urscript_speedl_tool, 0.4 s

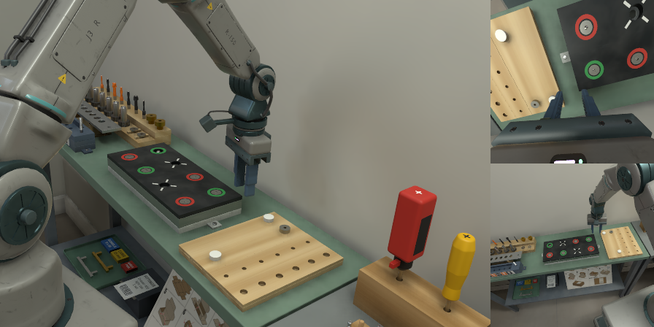R 28 475 927, -1 100 0, -46 0 89, 36. Base. Camera 552, 3 42 91, 100 -6 0

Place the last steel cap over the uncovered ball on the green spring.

speedl(in_tool([-0.080, -0.197, 0.012, -0.01, 0.00, -0.32]), a=5)
rq_move(172)
set_base([0.000, 0.000, 0.000])
